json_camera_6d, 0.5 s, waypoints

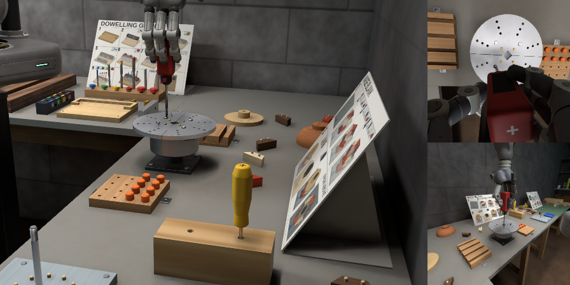R -115 -222 1244, 2 97 23, -21 22 -95, 37, tips 0 -25 174, 30 20 176, 0 35 179, -30 22 177. Camera 478, 3 -94 -33
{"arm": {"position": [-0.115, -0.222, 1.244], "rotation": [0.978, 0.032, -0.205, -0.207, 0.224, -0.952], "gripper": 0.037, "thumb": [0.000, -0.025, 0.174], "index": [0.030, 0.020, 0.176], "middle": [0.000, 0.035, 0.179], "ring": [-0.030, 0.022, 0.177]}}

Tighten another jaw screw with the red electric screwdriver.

{"arm": {"position": [-0.116, -0.221, 1.245], "rotation": [0.986, 0.026, -0.167, -0.169, 0.234, -0.958], "gripper": 0.022, "thumb": [0.000, -0.013, 0.171], "index": [0.030, 0.019, 0.176], "middle": [0.000, 0.018, 0.176], "ring": [-0.030, 0.019, 0.176]}}
